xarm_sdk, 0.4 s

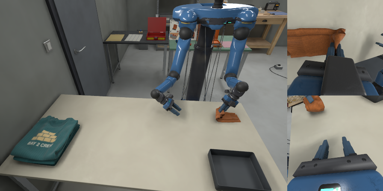R 553 -269 56, 26 81 -53, 95 -30 0, 45. L 538 49 68, 18 -42 -89, -10 -91 41, 10. Base. Camera 1444 -433 907, -78 -9 -62, -9 100 -3
right.set_servo_cartesian([552.7, -268.6, 56.3, 179.7, -57.9, 72.6])
right.set_gripper_position(411)
left.set_servo_cartesian([538.3, 48.6, 68.0, 155.2, -11.5, -0.7])
left.set_gripper_position(92)
base.move(0.0, 0.0, 0.0)

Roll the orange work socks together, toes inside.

right.set_servo_cartesian([552.7, -268.6, 56.2, 179.7, -57.9, 72.6])
left.set_servo_cartesian([534.7, 34.0, 48.6, 150.4, -8.4, -1.3])
left.set_gripper_position(47)
base.move(0.0, 0.1, 0.0)
